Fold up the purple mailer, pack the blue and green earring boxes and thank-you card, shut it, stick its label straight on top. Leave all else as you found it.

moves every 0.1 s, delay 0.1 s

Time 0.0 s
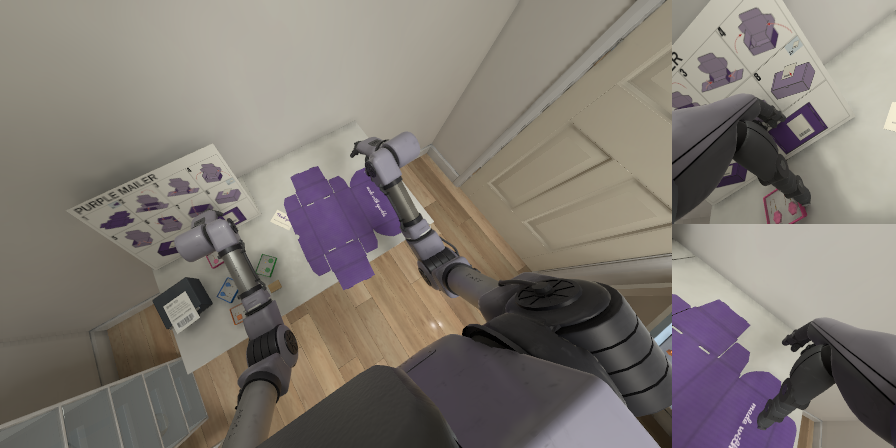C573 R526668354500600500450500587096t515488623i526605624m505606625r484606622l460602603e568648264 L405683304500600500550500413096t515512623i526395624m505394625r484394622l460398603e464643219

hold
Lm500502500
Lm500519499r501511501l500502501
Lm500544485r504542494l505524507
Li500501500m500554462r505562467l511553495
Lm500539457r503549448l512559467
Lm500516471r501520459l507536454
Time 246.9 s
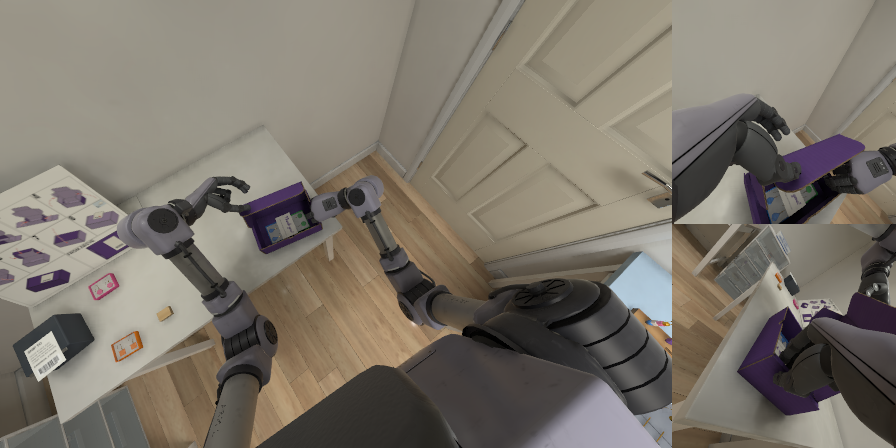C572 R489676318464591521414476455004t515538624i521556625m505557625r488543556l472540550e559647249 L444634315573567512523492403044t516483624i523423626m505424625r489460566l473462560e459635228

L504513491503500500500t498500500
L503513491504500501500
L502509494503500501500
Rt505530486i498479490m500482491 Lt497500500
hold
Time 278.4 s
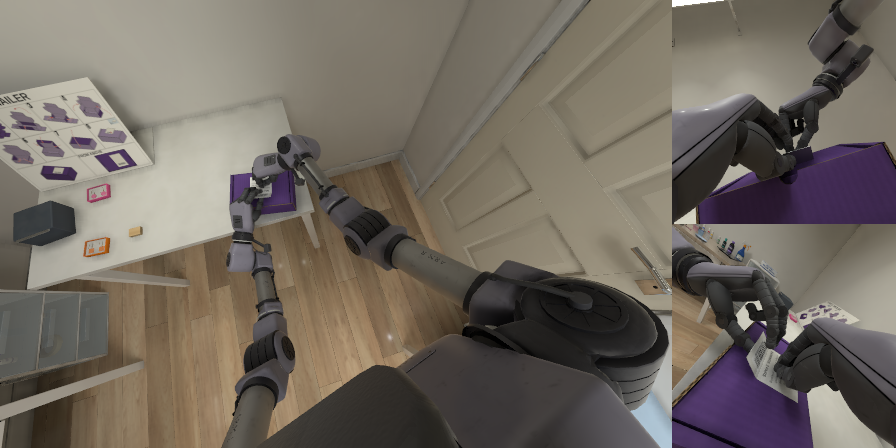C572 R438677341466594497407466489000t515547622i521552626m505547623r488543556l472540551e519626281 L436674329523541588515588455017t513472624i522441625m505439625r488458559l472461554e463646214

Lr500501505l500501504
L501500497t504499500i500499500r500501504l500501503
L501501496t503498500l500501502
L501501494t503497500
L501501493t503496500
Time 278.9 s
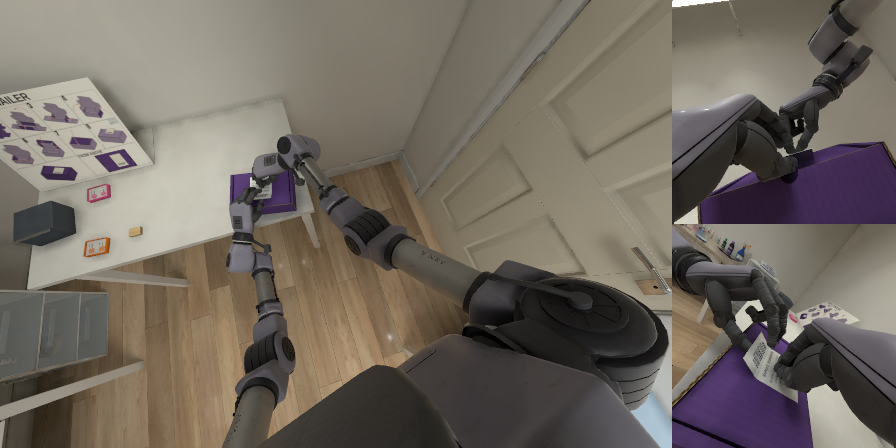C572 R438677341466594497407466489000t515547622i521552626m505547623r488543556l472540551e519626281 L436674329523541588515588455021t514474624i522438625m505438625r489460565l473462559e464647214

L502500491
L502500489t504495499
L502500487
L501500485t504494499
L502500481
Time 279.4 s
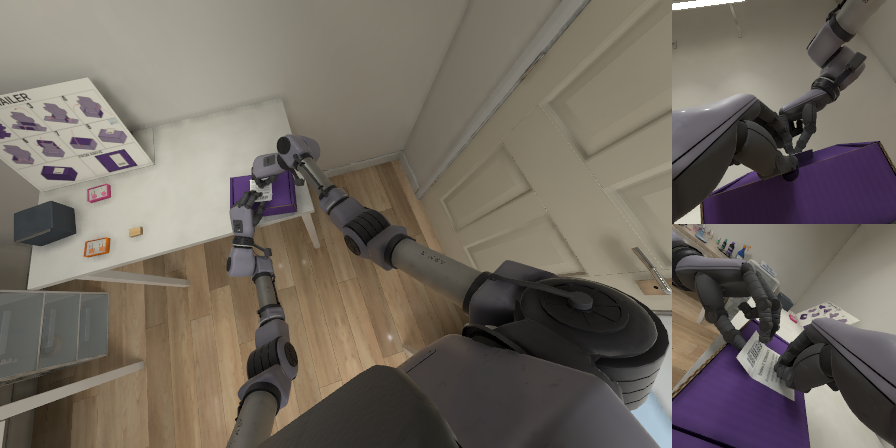C572 R437677341465594497407465489000t515548621i521552626m505547623r488543556l472540551e519626281 L437674325523541588515588455020t516473625i522438625m505438625r489460566l473462559e465648211

Ri498474487m500483489 L502499479t500497499
L502500487t497500500
hold
Lt498500500
hold
Lt500499500
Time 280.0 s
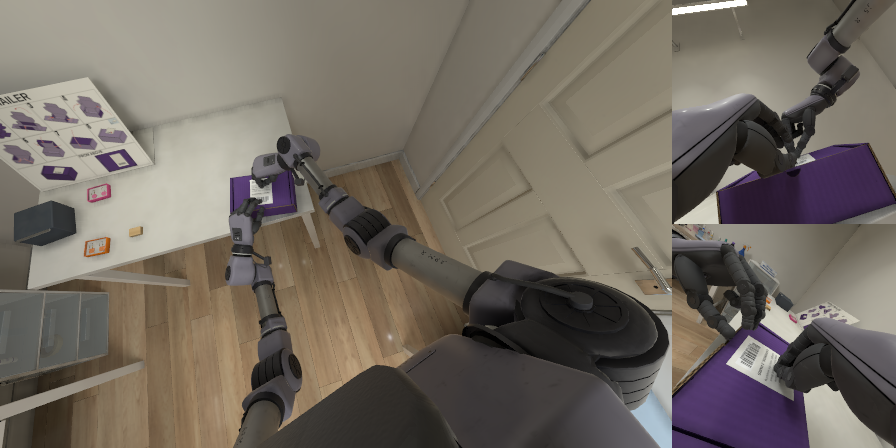C572 R437677341465594497407465489000t515548621i521552626m505547623r488543556l472540551e519626282 L437673319523541588515588455015t515468624i522438625m505438625r489460566l473462559e467651204

hold
L501501499
L501501498
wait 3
R503504498 L494492487
R503499497 L487483474
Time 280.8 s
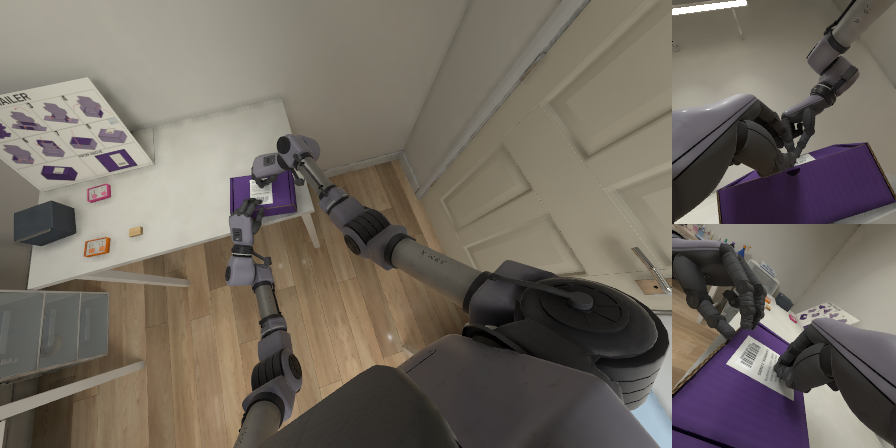C572 R437677341465594497407465489000t515548621i521552626m505547623r488543556l472540551e519626282 L437673319523541588515588455015t515468624i522438625m505438625r489460566l473462559e467651204

R503495492499498500500 L478476466
R502492487499496500500m500483489 L473473468
R502494478i498476487m500484489 L468471473
R503499470 L466473476
R504505472 L469477480
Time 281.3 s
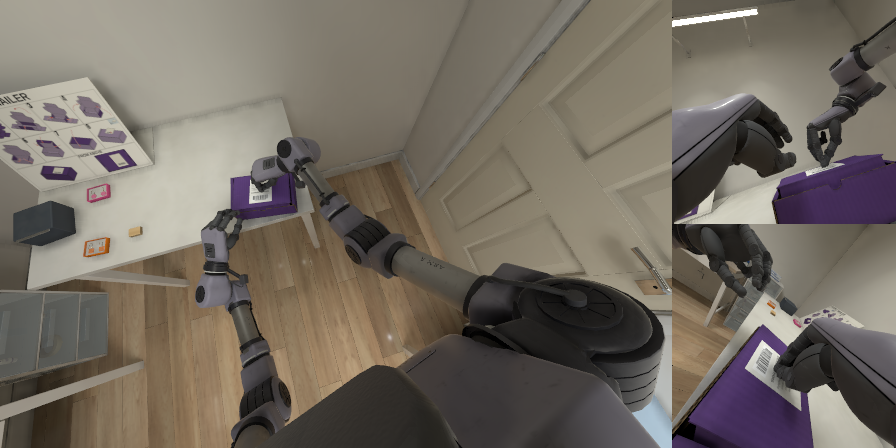C572 R439674334466594495407466486000t515547622i521552626m505546623r488543556l472540551e519630277 L424660303523541588515588455015t515468624i522438625m505438625r489460566l473462559e462653189

R503507482 L476482485
R502509494 L487490493
R501511498 L495496498
R500510500
R500509500
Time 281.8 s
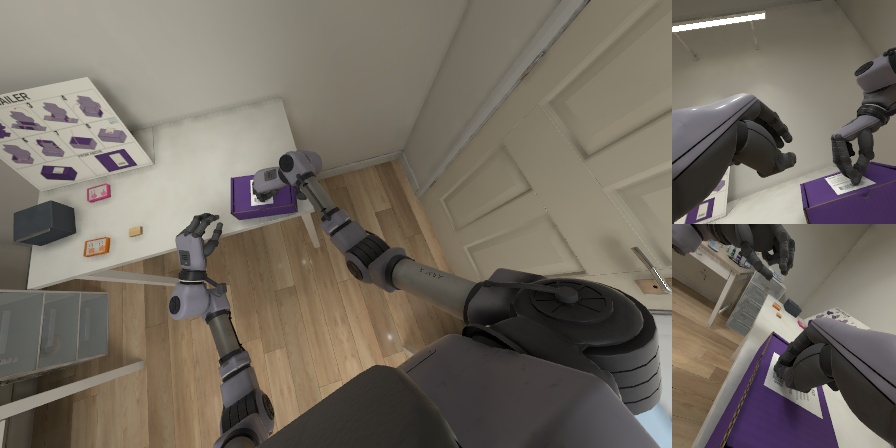C572 R439678328466594495407466486000t515547622i521552626m505546623r488543556l472540551e520635269 L415653298523541588515588455015t515468624i522438625m505438625r489460566l473462559e453653183

R500508501
R500508504
R499507509
R499506515
R499506519t505526484i498480490m500487492r500501498l500501498
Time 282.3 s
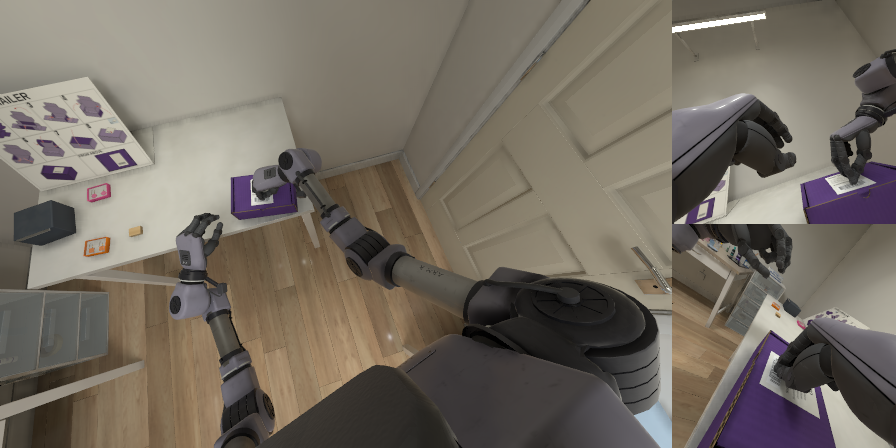C572 R439678330466594495407465486000t515548621i521552626m505547623r488543556l472540551e520634271 L415654298523541588515588455015t515468624i522438625m505438625r489460566l473462559e453653183

R500505522t503519489i499485493m500491495
R499505522t502511494i499489496m500495498r500501498l500501498
R499505522t500502498i499494498m500499500r500501498l500501498
R499505519t499495501i500498500m500503503l500501499
R500505516t501510495i499490496m500496499r500499502l500499503
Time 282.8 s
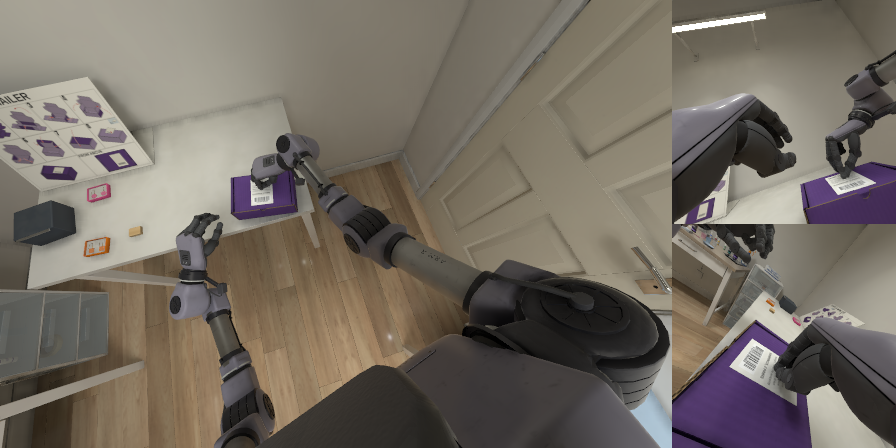C572 R437677341466594495407465486000t515546621i521553626m505547623r488544553l472542548e518625282 L415653298523541588515588455015t515468624i522438625m505438625r489460566l473462559e453653183

Rt503526486i498481491m500489493r500499504
R503506503t505534478i498476487m500484489r500499503
R503506500t505533479i498477488m500485490r500500501
hold
Rt506531480
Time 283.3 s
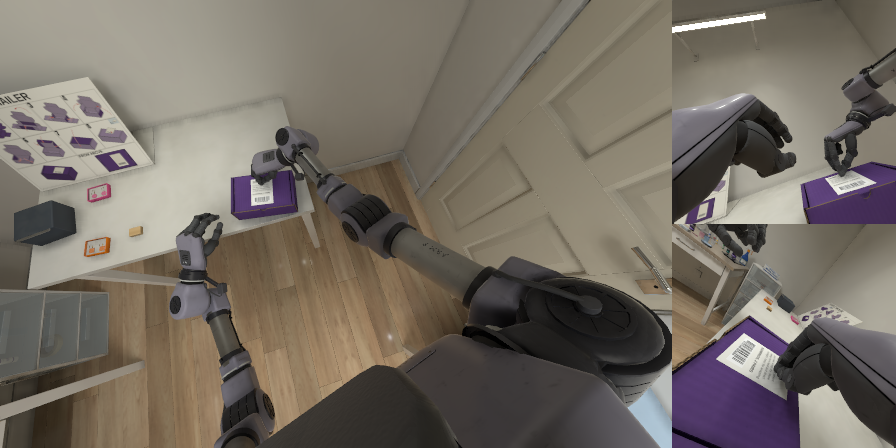C572 R437677344466594495407465486000t515548620i521552626m505547622r488543556l472540551e518620288 L415653298523541588515588455015t515468624i522438625m505438625r489460566l473462559e453653183

R503504500t506531481
R503495500t504520490i499487493m500493495r500499502l500499502
R505484500t501495501i501506500m500510501r500498506l501498505
R514472502t500476504i501516501m500520503r500498508l500499506
R526468504t499474504i501512500m500518503r500498507l500499505
R540471506t499480502i501512500m500514502r500499504l500499504
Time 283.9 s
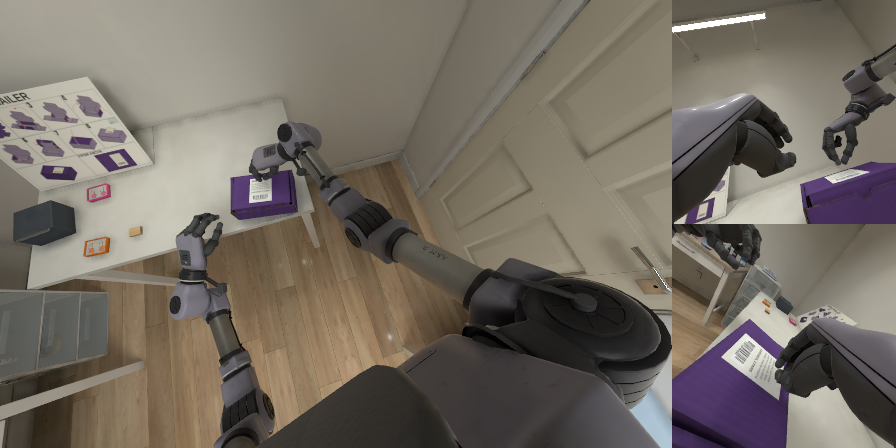C572 R441669345466594495407466486011t515536623i522563626m505561625r489540563l473539557e519623285 L415653298523541588515588455015t515468624i522438625m505438625r489460566l473462559e453653183

R545476507i501506499
R547477507t500498500i500503500
R545477507t500500501
R538481506i500499500
R530485505
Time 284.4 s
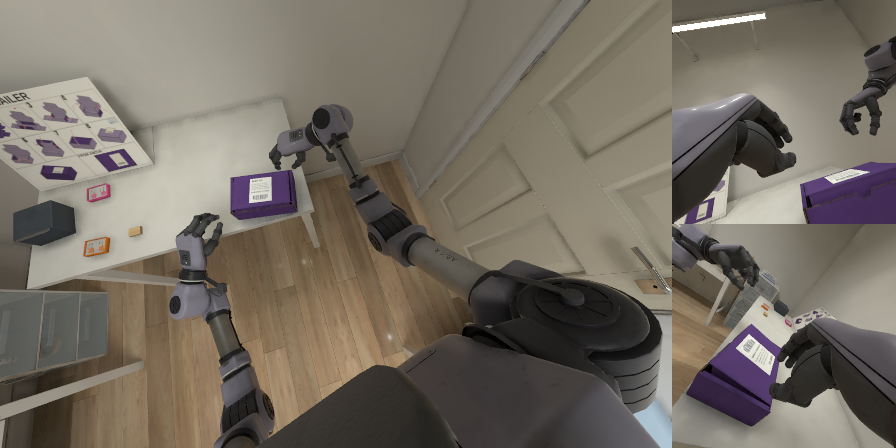C572 R463656348466594496407466487033t515523625i523571626m505570626r489540566l473538560e534633284 L415653298523541588515588455015t515468624i522438625m505438625r489460566l473462559e453653183

R516492503
R506497501
hold
hold
R492503495t500503500i500497500m500497500
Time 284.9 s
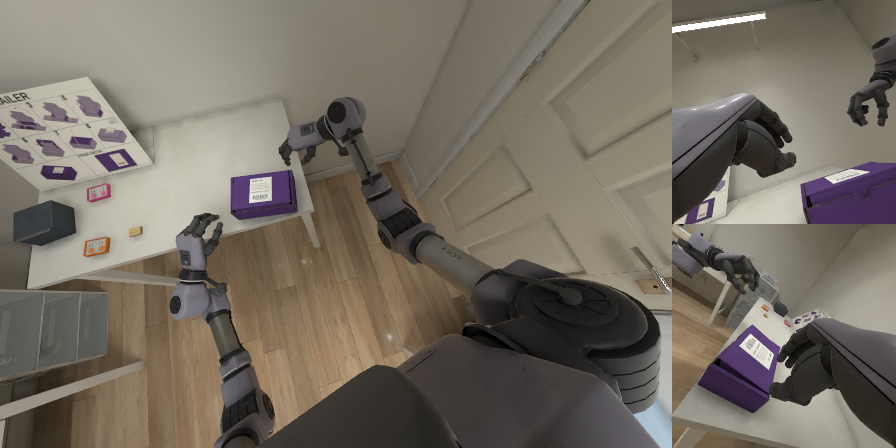C572 R469653349466594495407466486032t515523625i523570626m505570626r489540566l473538560e540634286 L415653298523541588515588455015t515468624i522438625m505438625r489460566l473462559e453653183

R483505489t500507500i499494500m500494500
R472508481i499494500
R465510477t500506500i499494500m500494500
R461511474t500506500i499494500m500494500
R460510474t500506500i499494500m500494500
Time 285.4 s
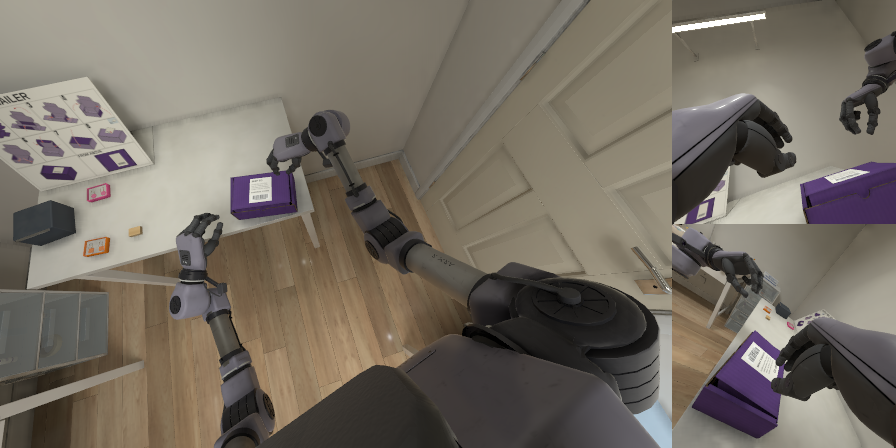C572 R457657341466594495407466486016t515531625i522562626m505563626r489540566l473538560e532635280 L415654298523541588515588455015t515468624i522438625m505438625r489460566l473462559e453653183

R460511474t500504499i500497499m500497499
R465512476t501512496i499493497m500494497r500501499l500500499
R477516480500498500500t500502500i500498500m500498500r500501500l500499500
R489520485500496501500t501506498i500497499m500497499r500500499l500500499
R497520492t502516493i499492497m500492496r500500497l500500498
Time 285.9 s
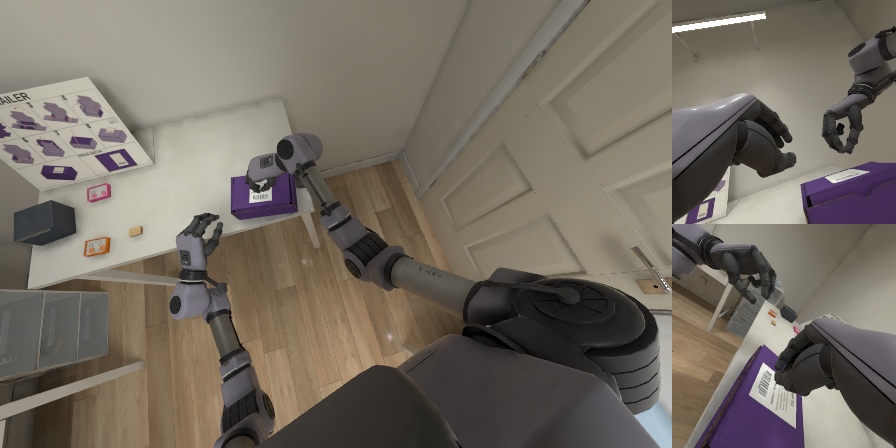C572 R440664329466594494407466485000t515540623i521555625m505556625r489540566l473537559e519634270 L415654298523541588515588455015t515468624i522438625m505438625r489460566l473462559e453653183

R500517496t500497501i500501501m500500501r500500501l500501500
R500514498m500503502l500500501
R500511500r500500502
R500511500
R500511500500501500500
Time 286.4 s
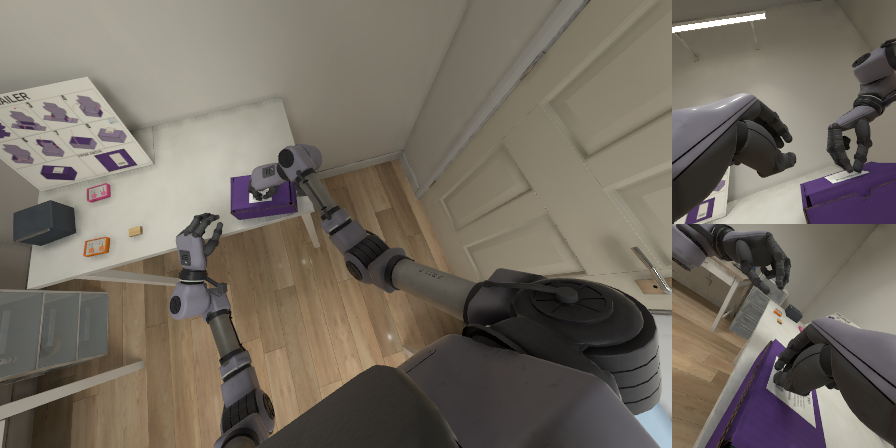C572 R440672327466594493408465483002t515538624i521556626m505556625r489540566l473538559e520635268 L415654298523541588515588455015t515468624i522438625m505438625r489460566l473462559e453653183

R501512500
R501511500500501499500
R500510500
R500510500500501500500
R500510499t499497501
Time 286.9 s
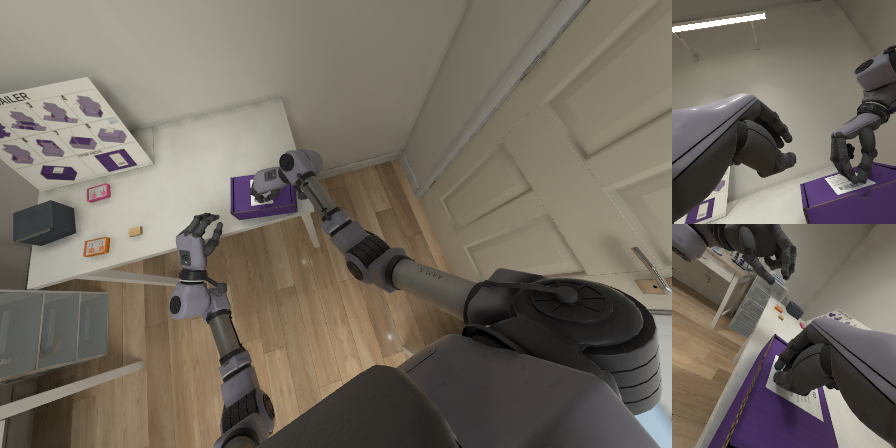C572 R440677327466594494407466484001t516540624i521556626m505556625r489540566l473538559e520635269 L415654298523541588515588455015t515468624i522438625m505438625r489460566l473462559e453653183

R500512498500501500500
Rt497493502
Rt497490503
Rt496488503
Rt496487504
Rt496485504
Rt496484504
Rt495483504
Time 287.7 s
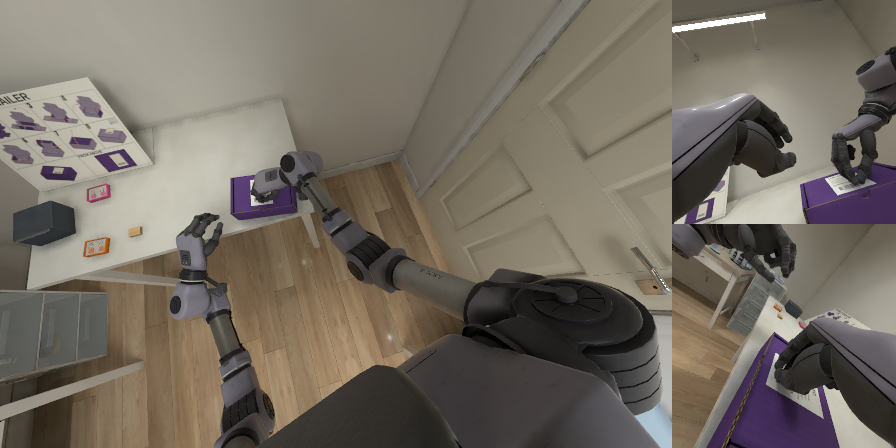C572 R440677327466594495407465485000t517543622i521556626m505556625r489540566l473538559e521635268 L415654298523541588515588455015t515468624i522438625m505438625r489460566l473462559e453653183

R500508497t495482504
R500506497t495481504
R500504498500499500500t495481504
R501503499t495481504
R502502499t496482504
R503501500t496482503
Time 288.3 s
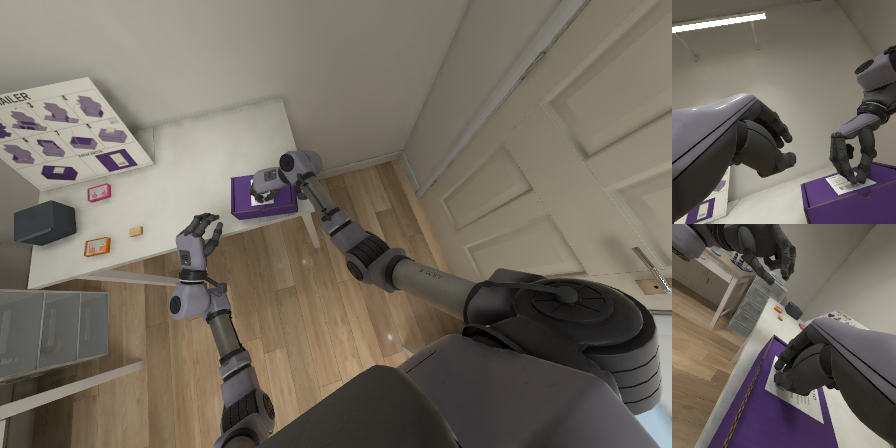C572 R439676327465594494408465485002t515539624i521556626m505556625r489540566l473538559e520635268 L415653298523541588515588455015t515468624i522438625m505438625r489460566l473462559e453653183

R503501500500499499500
R503500500
R502497500t498489501
R502494499500499500500t499492501
R501487500t501497501
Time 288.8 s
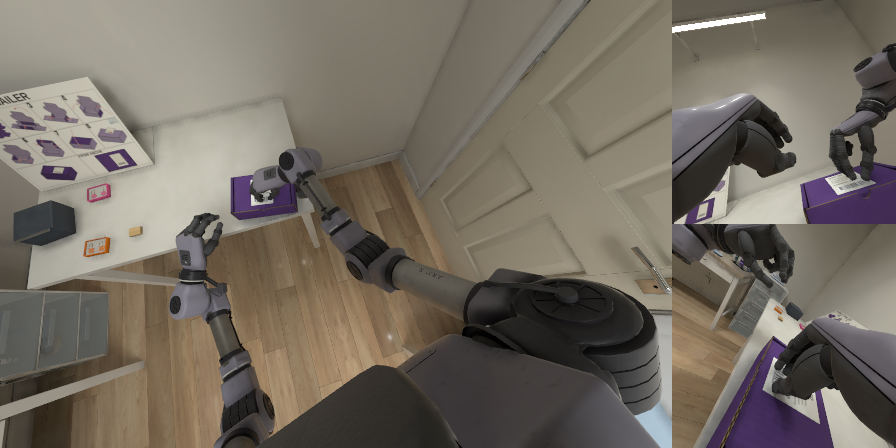C572 R440675327466594494407466484015t512526626i521556626m505556625r489540566l473538559e520635269 L415653298523541588515588455015t515468624i522438625m505438625r489460566l473462559e453653183

R500482500499498500500t502506500
R499487500t503510498
R500495500t502511498
Rt502508498
R500500500t501504499
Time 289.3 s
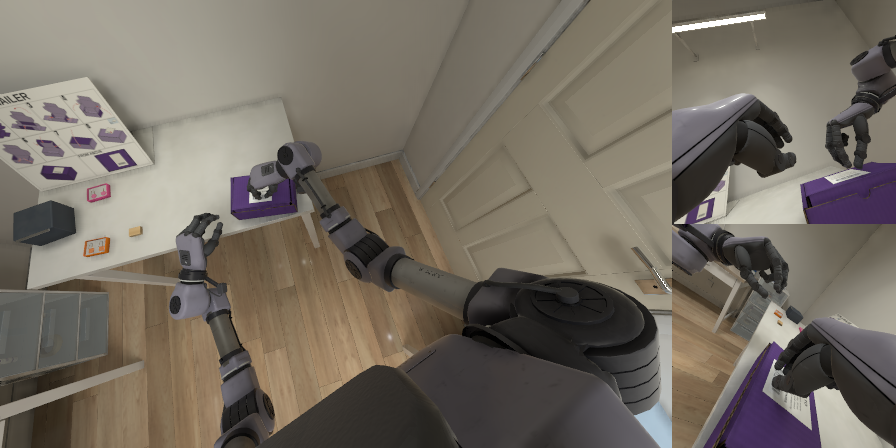C572 R440669327466594492408466482006t514535625i521556626m505556625r489540566l473538559e519634269 L415653298523541588515588455015t515468624i522438625m505438625r489460566l473462559e453653183

L501502500
L506510502
R500501500 L513520503500500501500
R501507501501502500500 L522531505499501503500
R501513502501503500500 L527539506499501504500
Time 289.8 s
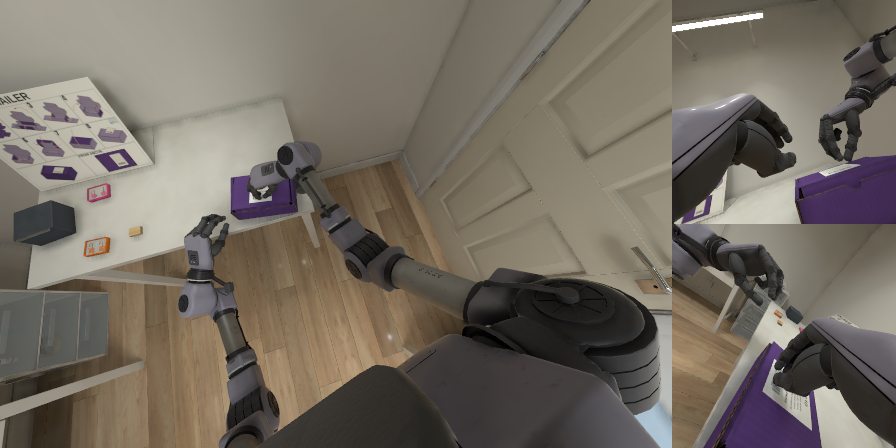C572 R440670327466594493408465482004t515538624i521556626m505556625r489540566l473538559e519634269 L419659299522541588514588455015t515468624i522438625m505438625r489460566l473462559e455653184

R501515501 L530544507499502505500
R501514501500502500500 L529544509499502504500
R500513500 L522538513499501503500
R500512500501501500500 L513531515
R500510500501501500500 L506522517
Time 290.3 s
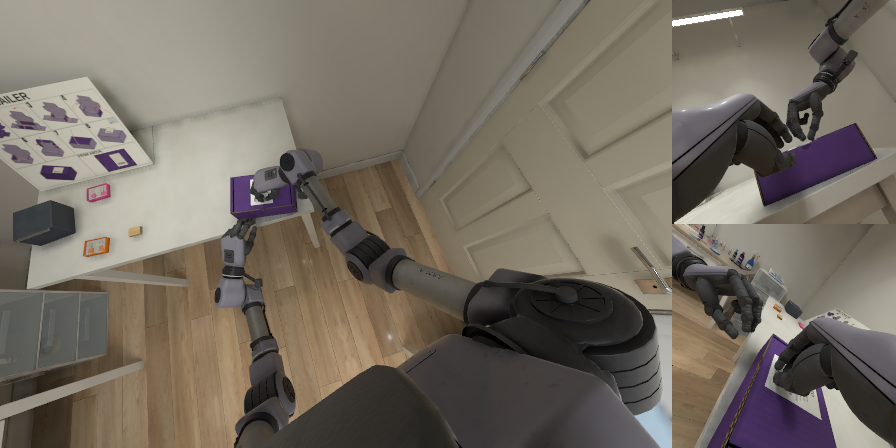C572 R440676327466594494407466485002t515539624i521556626m505556625r489540566l473538559e520635268 L432680304521544587507588454015t515468624i522438625m505438625r489460566l473462559e464653191

R500510499t499497501 L502514516
R499509498t497495502 L500507513
Rt497493502 L499503511
Rt496491503 L498501509
Rt497489503 L498500507
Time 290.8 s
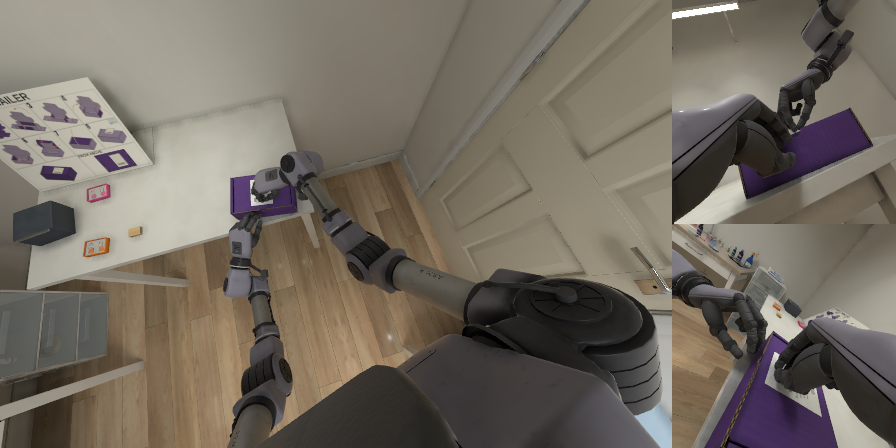C572 R440677328466594496407466486000t516544622i521556626m505556625r489540566l473538559e521636268 L433686312522544587507588454015t515468624i522438625m505438625r489460566l473462559e462651202

Rt497488503 L498500504
Rt497487503 L499501503
Rt497486504
Rt497485504 Lm500497502
R501508498t497484504
Rt497483504 Lm500496502
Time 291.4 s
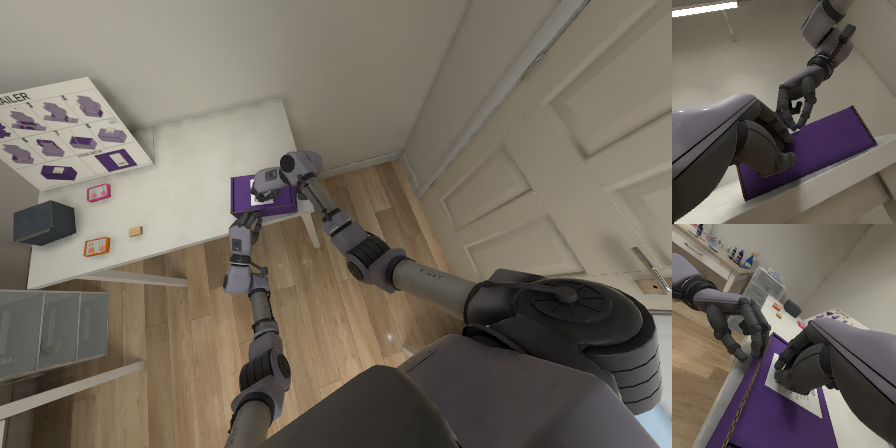C572 R440677328466594496407465486000t515543623i521556626m505556625r489540566l473538559e521636268 L433686313521544587507588454013t515468624i522438625m505441624r489460566l473462559e461650204

Rt497482504 Lm500495503
Rt497481504 L500500499
Rt497480504 L501500497m500494503
Rt497480504 L501499494
Rt497479504 L502499490
Rt496478504 L503497484m500499500
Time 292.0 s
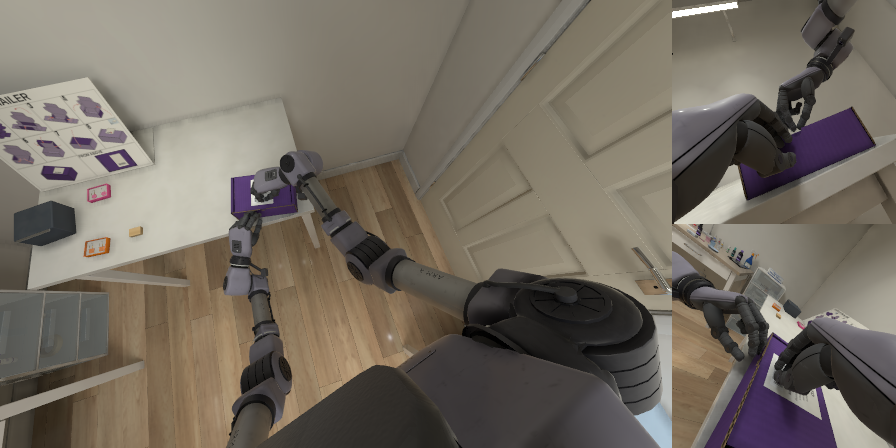C572 R440677328465594496407465486000t516541623i521556626m505556625r489540566l473538559e521636268 L433685312521544587507588454016t515468624i522438625m505436627r489460566l473462559e462651203

L503494482m500502499
Rt495477504 L502495487m500503498
hold
hold
Rt495477503
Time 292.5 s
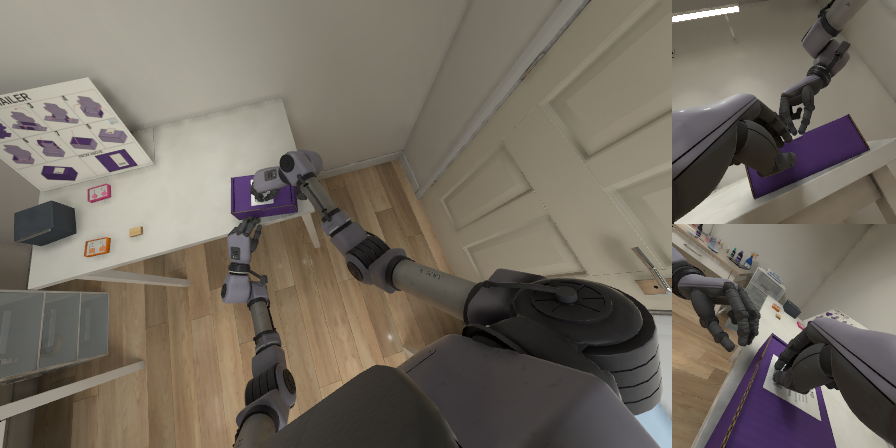C572 R439677328465594496407465486001t516540624i521556626m505556625r489540566l473538559e520635268 L434684306521544587507588453015t515468624i522438625m505438625r489460566l473462559e464653196

hold
hold
L502501499
Rt495476502
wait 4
R504508498t495477504
R504505499
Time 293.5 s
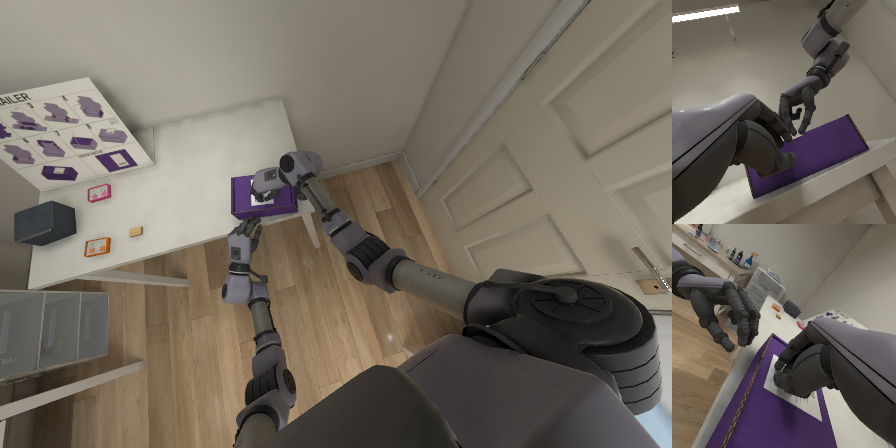C572 R439677328465594496407465486002t515539623i521556626m505556625r489540566l473538559e520635268 L434684306521544587507588453015t515468624i522438625m505438625r489460566l473462559e464653196

R504503499499499499500t496477504
R505503499
R504503499t497481503
R503502499t498484502
R503501499500499499500t499487502
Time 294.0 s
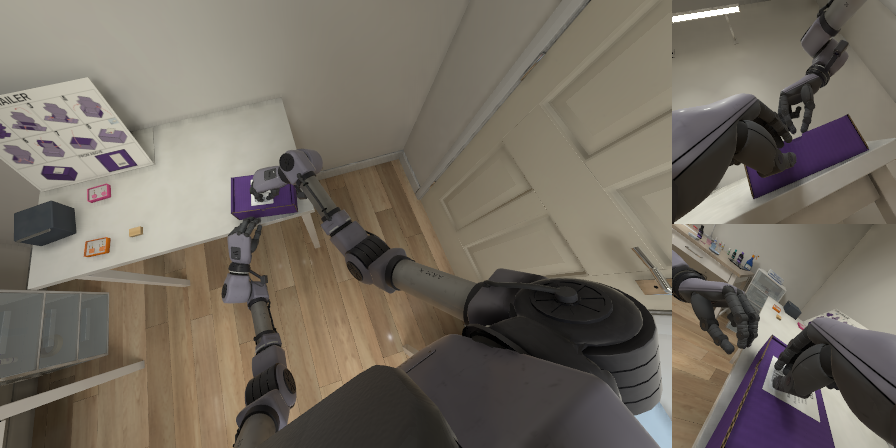C572 R440675327465594495407465486009t513532625i521556626m505556625r489540566l473538559e520635268 L434684306521544587507588453015t515468624i522438625m505438625r489460566l473462559e464653196

R503499500t499490501
R502495500500499500500t500493501
R502491500500499500500t501497500
R500486500500499500500t502507499
R499484500500499500500t502513498
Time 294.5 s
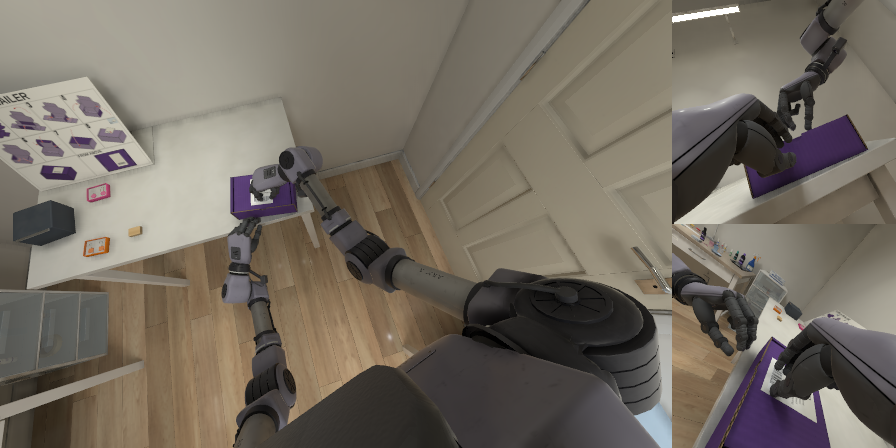C572 R440673327466594494407466484018t513523627i521556626m505556625r489540566l473538559e520635269 L434684306521544587507588453015t515468624i522438625m505438625r489460566l473462559e464652196

R499489500t502512498
R500496500t501508498
hold
hold
R504491503t500499500i500502500m500502500 L495489493t500503500i500497500m500498500
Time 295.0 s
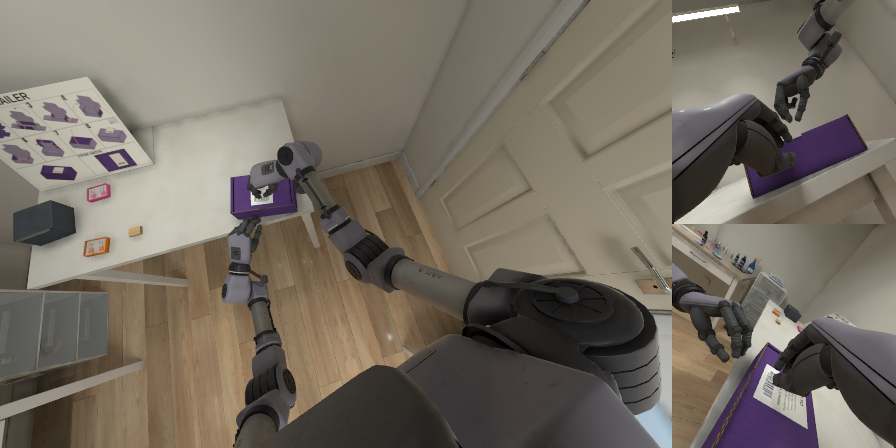C572 R440669327466594494407466484004t515537624i521556626m505556625r489540566l473538559e519635269 L434684306521544587507588453015t515468624i522438625m505438625r489460566l473462559e464652196

R510481506t500495500i501505499m500506500 L489477485t500506500i501494500m500494500
R517473511t500491500i501509500m500509500 L481466478t500509500i501491500m500491500
R524472514t500489500i501511500m500510500 L477460477t500511500i501490500m500490500
R531476517t500489500i501511500m500510500 L473456481t500511500i501489500m500489500
R537480518499499500500t500489500i501510500m500510500 L472456486t500510500i501491500m500491500
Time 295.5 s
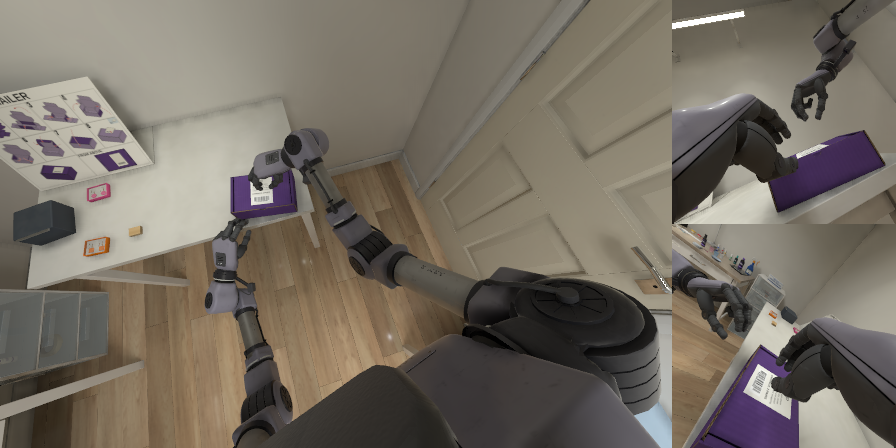C572 R447659331466594494408466484021t515529624i522565625m505565625r489540566l473538559e522635272 L427671299521545587507588453033t515477624i523429625m505429625r489460566l473462559e462654185

R538485517t500489500i501510500m500511500 L475463491
R535485517t500491500i501509500m500509500 L481471494
R530488514 L489483496
R523491511500500500500
R514495507
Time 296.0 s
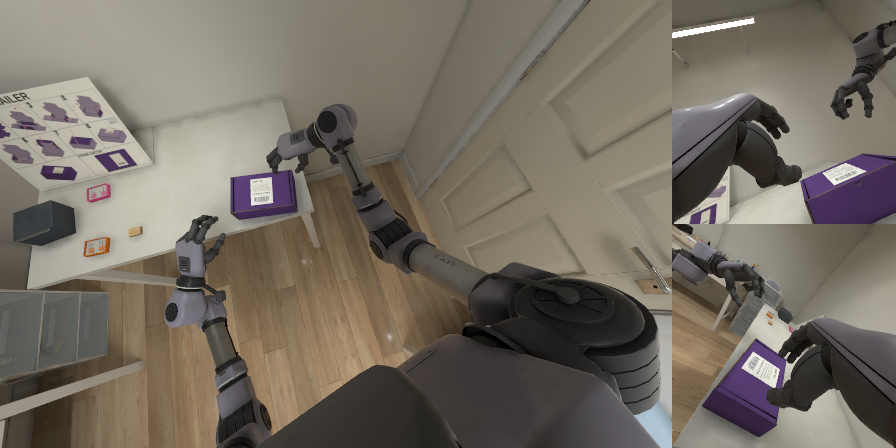C572 R465650340466594493408465483050t515515624i523580625m505580625r489540566l473538559e536636281 L416654293521545587507588453052t515487624i523420625m505420625r489460566l473462559e451653178

L500501501
R500500500
hold
hold
hold
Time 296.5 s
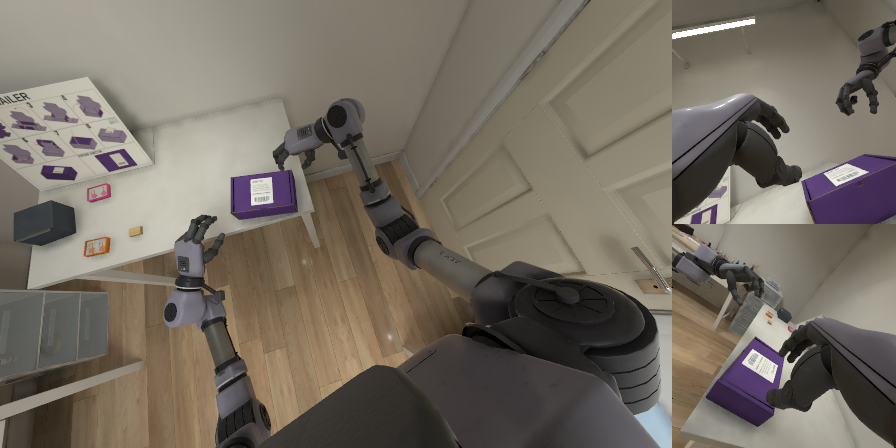C572 R469649342466594493408466483052t515514624i524580625m505580625r489540566l473538559e539636283 L416654294521544587507588453052t515487624i523420625m505420625r489460566l473462559e451653178

hold
L499500500
hold
hold
hold
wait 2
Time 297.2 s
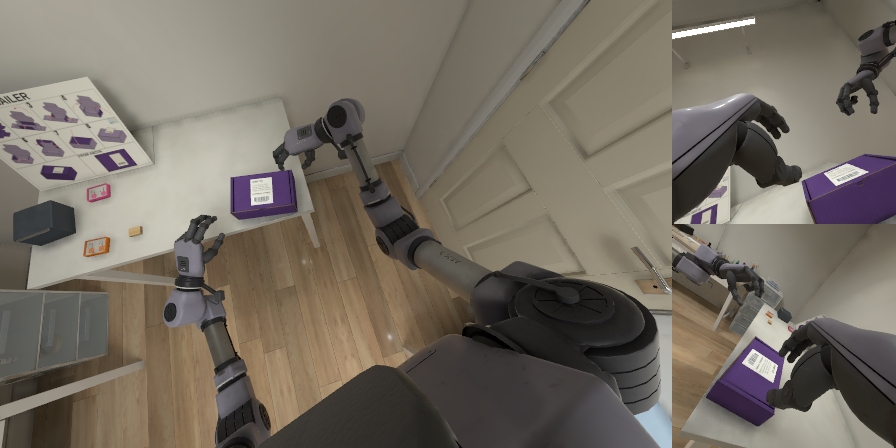C572 R469649342466594493408466483052t515514624i524580625m505580625r489540566l473538559e539636283 L415654294521544587507588453052t515487624i523420625m505420625r489460566l473462559e451653178

hold
hold
hold
hold
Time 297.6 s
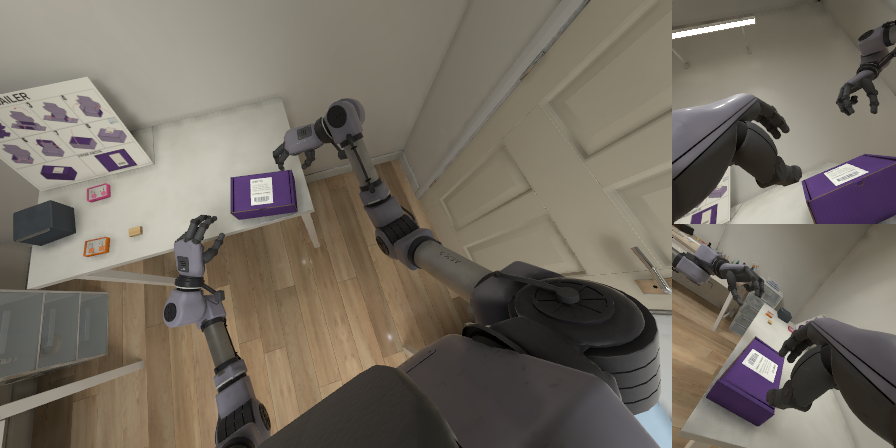C572 R469649342466594493408466483052t515514624i524580625m505580625r489540566l473538559e539636283 L415654294521544587507588453052t515487624i523420625m505420625r489460566l473462559e451653178

hold
hold
hold
hold
hold
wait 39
done
